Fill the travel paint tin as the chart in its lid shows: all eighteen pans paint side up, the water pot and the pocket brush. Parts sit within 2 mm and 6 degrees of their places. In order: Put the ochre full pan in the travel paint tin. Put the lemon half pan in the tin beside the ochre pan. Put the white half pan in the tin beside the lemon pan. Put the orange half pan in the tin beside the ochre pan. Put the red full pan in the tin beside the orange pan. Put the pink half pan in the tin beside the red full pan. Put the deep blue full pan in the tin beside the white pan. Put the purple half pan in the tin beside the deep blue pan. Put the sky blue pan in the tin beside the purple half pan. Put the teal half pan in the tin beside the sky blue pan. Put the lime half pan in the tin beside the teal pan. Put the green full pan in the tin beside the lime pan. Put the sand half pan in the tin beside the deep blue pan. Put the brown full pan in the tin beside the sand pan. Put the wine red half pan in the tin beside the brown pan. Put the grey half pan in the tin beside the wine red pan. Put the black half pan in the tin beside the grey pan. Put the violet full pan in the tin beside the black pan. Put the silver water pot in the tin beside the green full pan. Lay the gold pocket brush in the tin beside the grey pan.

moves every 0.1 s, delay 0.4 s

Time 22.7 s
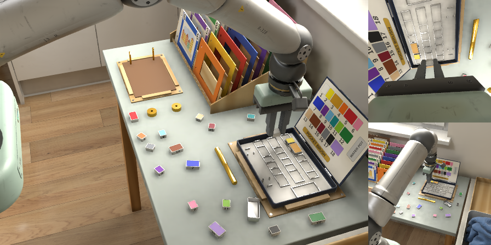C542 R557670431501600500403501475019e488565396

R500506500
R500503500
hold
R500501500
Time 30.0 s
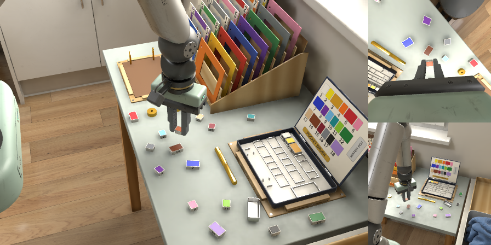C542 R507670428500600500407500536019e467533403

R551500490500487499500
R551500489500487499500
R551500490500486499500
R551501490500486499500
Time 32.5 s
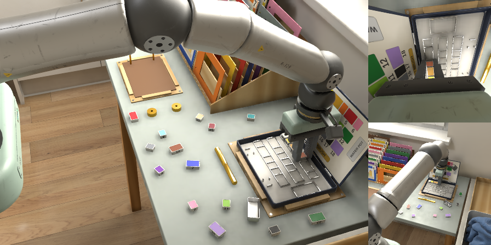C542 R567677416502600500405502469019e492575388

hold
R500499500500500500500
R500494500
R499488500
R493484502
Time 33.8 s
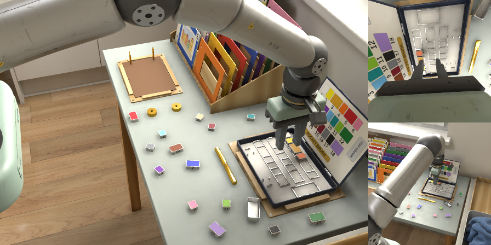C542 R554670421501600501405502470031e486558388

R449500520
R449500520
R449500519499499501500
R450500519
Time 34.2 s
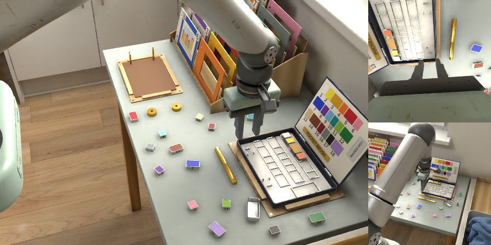C542 R532670430502600501405502469031e478545393

R450500520
R449500519500500501500
R449500519
R451500519
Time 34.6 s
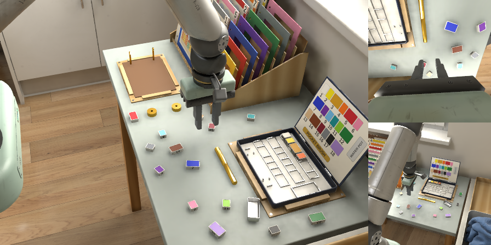C542 R509670438501600500405501468031e470537403

R455500517
R462503514
R471506511
R481508508500499501500
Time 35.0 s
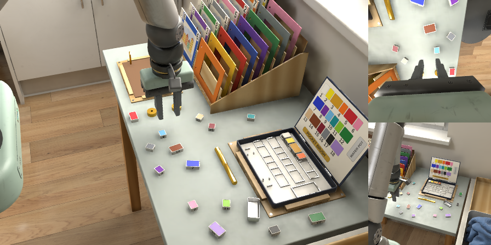C542 R487670446501600500405501469031e461531413

R490508504
R496506502
R499504501
hold
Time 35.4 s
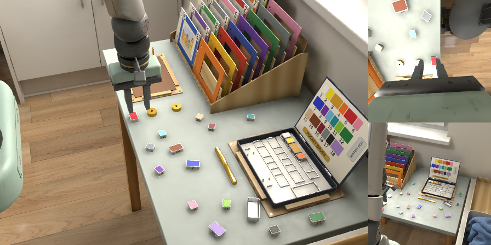C542 R471672453500600500405500468031e455530422

hold
hold
R500505500
R501511499
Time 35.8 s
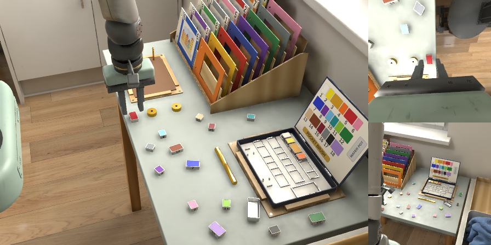C542 R470674453500600500405500468031e456531424

R501511500
R500508500
R499505500
R500503500
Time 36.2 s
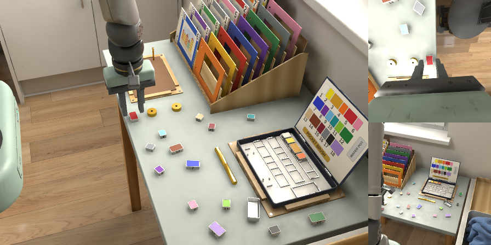C542 R470677453500600500405500468031e457533425

hold
hold
R500500500500500500486
hold
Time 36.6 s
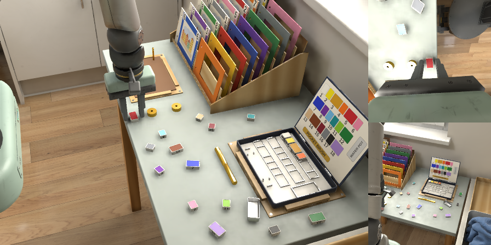C542 R470679453500600500405500468031e458535427

hold
hold
hold
hold
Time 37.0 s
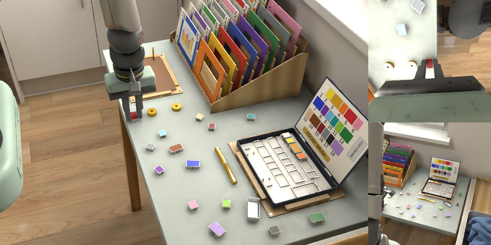C542 R470679453500600500405500468019e458535427

R500493500
R501486499
R507481497
R515480494
R527485488
R538492483
R546497480
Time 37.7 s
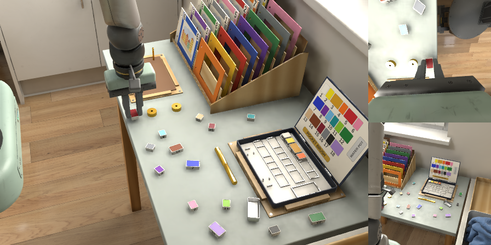C542 R471675453500600500405500468019e457531423

R549499479
R549500479500501499500
R549501479
R550501478
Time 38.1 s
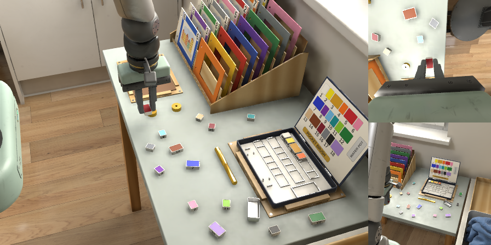C542 R487669446500600500405500468019e463531410

R550500478
R549500479
R549500479
R550500479
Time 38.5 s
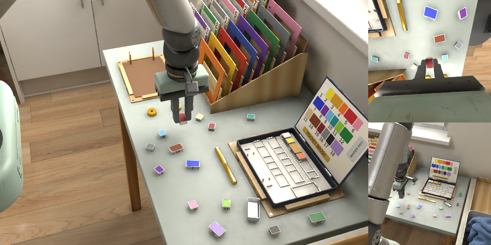C542 R506670438500600500405500468019e471537399

R550500479
R550500478500501499500
R549500478
R548500479
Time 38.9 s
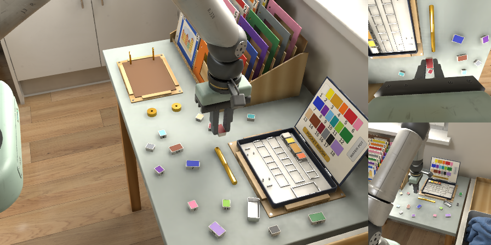C542 R531669427500600500405500468019e479546391

R548501480
R542500483
R534501486
R523504490
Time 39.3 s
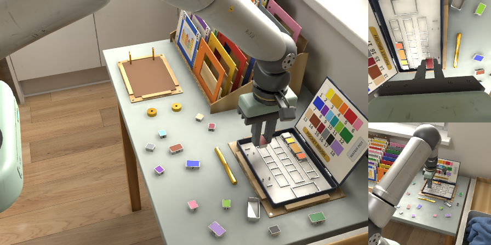C542 R550669419500600500405500469019e486558385

R514507494500500499500
R506508497
R502508499
R501505500500501499500
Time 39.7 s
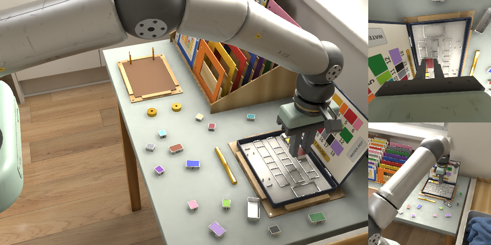C542 R567670411501600500405501469019e491571385

R500503501
hold
hold
hold
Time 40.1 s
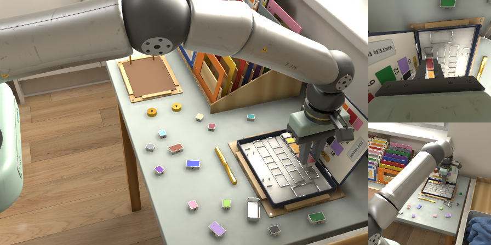C542 R569673410501600500405501470019e492574385

R500503499
R500506499501499500500
R501508499
R500507500500500500500
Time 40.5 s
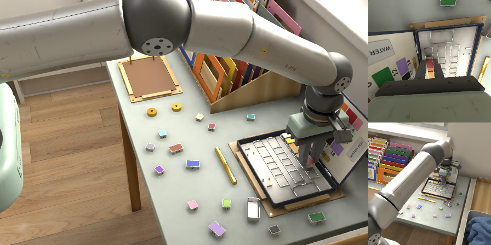C542 R569674410502600500405502470019e492574385

R500505500
hold
hold
hold
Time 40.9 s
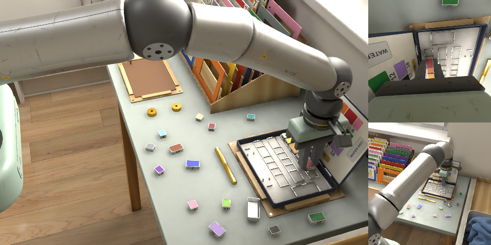C542 R569677410502600501405502469019e492576385

R500500500500500500504
hold
hold
hold
R500497500
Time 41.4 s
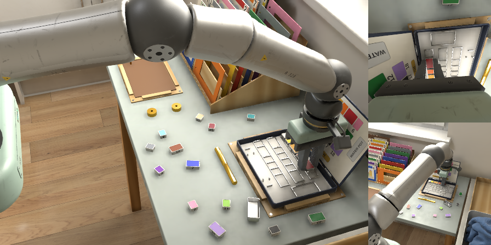C542 R569677410502600501405502469022e492576385

R500491500
R497485499500503500500
R493483498500508500500
R488486495500513500508
R480494492500517501500
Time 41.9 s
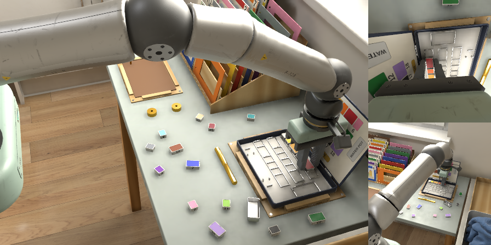C542 R569675410502600501405502469023e492575385

R474499488500519501500
R470500487500519500500
R467500487500518500500
R466500487500518501500
